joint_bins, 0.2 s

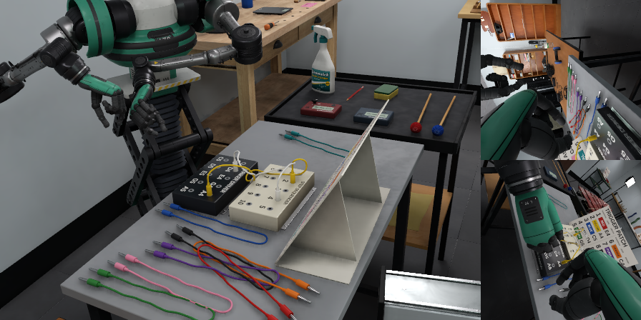R joints -12 64 28 128 94 -79 -44, 366 -295 1045, 16 -7 -98, 37 93 0, 8, tips 15 30 124, 16 63 125, 6 44 74, -10 40 66, -21 39 60. L joints 76 -1 -101 111 9 -89 29, 365 -171 982, 75 27 -61, -34 94 -1, 8, tips 15 -30 124, 15 -63 126, 7 -44 74, -10 -41 66, -22 -39 60. Torso joints 313. Base. Camera 1607 -674 1550, -76 47 -46, 55 83 -7

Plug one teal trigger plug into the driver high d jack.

128 129 127 128 128 128 129 22 128 128 128 128 128 128 128 128 128 128 128 128 128 128 128 127 141 131 139 131 133 129 21 128 128 128 128 128 128 128 128 128 128 128 128 128 128 128 128 128 128 128
